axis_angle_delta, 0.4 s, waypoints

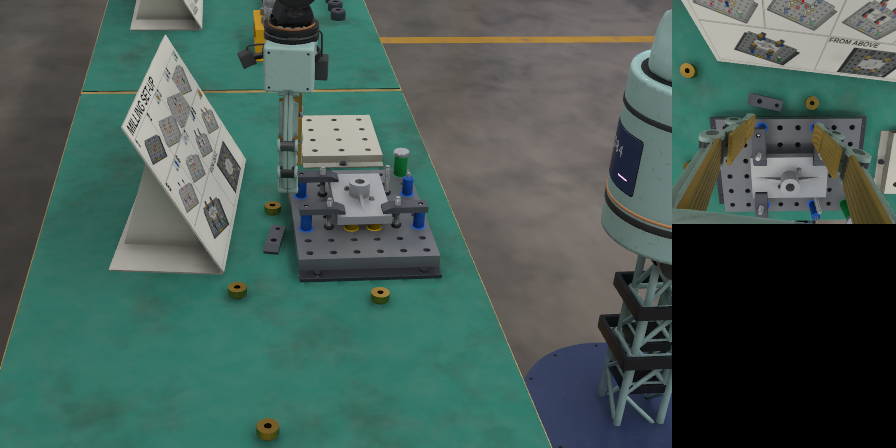R 791 112 120, -1 -1 -100, -14 -99 1, 94. Camera 902 1644 904, -11 -86 -50, -99 11 3

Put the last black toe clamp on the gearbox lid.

position: 3.2 3.9 -5.9; rotation: 0.14 -0.14 -0.98 4.9
